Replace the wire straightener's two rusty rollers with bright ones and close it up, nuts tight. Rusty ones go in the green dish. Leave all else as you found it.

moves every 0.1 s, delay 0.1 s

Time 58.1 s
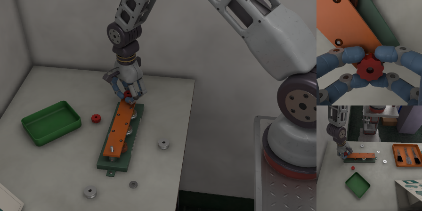C542 R472726515500600500414500552010t518488630i518514630m482506630r482493629e514586481

R499499498500440500500
R499499498500439500500
R500499498500439500500
R500499497500440501500
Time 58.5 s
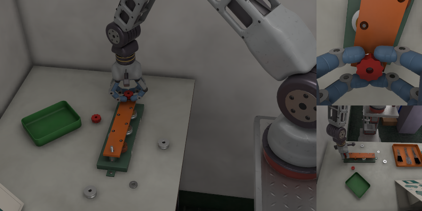C542 R472726515500600500405500469010t518488630i518513630m482506630r482493629e513586481

R500499497500440501500
R501499498500440500500
R501499498500440500500
R501499498500440501500
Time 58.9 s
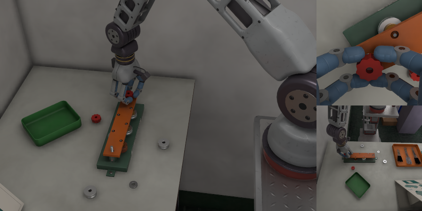C542 R472726515500600500461500408010t518488630i518513630m482506630r482493629e513586480

R502499498500440501500t500507496m500493496
R502499498500440501500
R502499499500443500500
R502499499500463500500
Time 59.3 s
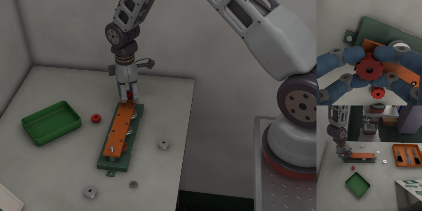C542 R472726514500600500544500410010t518488630i518513630m482506630r482493629e513586480

hold
R502499500500498501500
hold
hold
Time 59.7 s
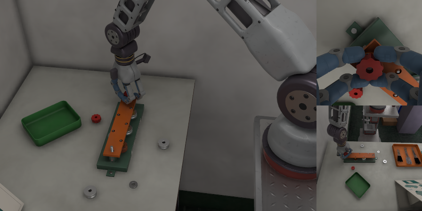C542 R472726514500600500563500422010t518488630i518513630m482506630r482493629e513586480

R500500500500500500500
hold
hold
hold
R502499500500502500500t500506496i500491495m500494496r500506497
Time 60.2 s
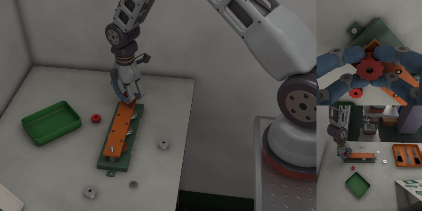C542 R472726514500600501563501423010t518488630i518513630m482506630r482493629e513586480

R502499500500503500500t500503499i500496498m500497499r500503499
R502499500499503500500t500500499i500500501m500500501r500501500
R502500500499503500500t500499500i500501500m500501500r500499500
R502500500
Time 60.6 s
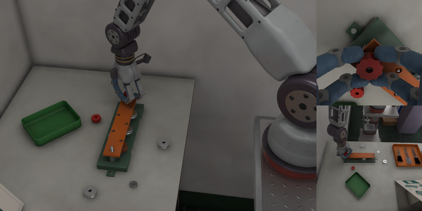C542 R472726514500600500560500420013t518486631i518514631m482507631r482492630e513585480

R502500500500506500500i500501499m500501499r500499499
R502500500500526500500t500499499i500503499m500503499r500498499
R502500500500548500500t500495500i500507500m500508499r500491500
R502500500500560499500t500494500i500508500m500513499r500488500
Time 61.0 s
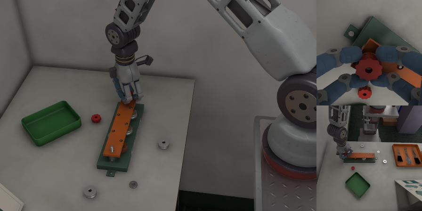C542 R472726514500600500530500405018t518483630i518517630m482510630r482490629e513585480

R501500501500563499500t500495500i500504501m500513500r500487501
R500500500500563500500t500499500i500500501m500508501r500490501
R500500500500562500500t500502500i500497500m500501501r500498501
R500500500500562500500m500498501r500502501
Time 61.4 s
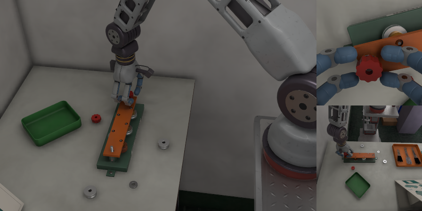C542 R472726514500600500444500417025t518480631i518521631m482521630r482477630e514585480

R500500500500562499500r500504500
R500500500500562499500
R500500500500562500500
R500500500500562500500
